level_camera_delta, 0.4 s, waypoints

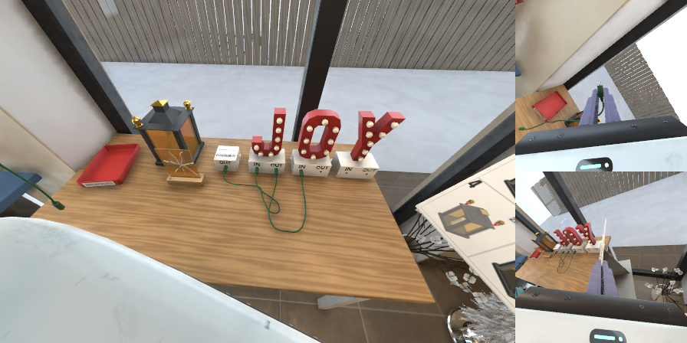R 629 186 95, -43 50 75, 85 49 17, 3. L -502 -49 239, -15 30 94, 41 -85 34, 13. Base. Head 21 48. Camera 487, 0 74 67, 100 0 0

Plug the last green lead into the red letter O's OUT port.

R500499500500500501498 L632496531505552511488 B500500500
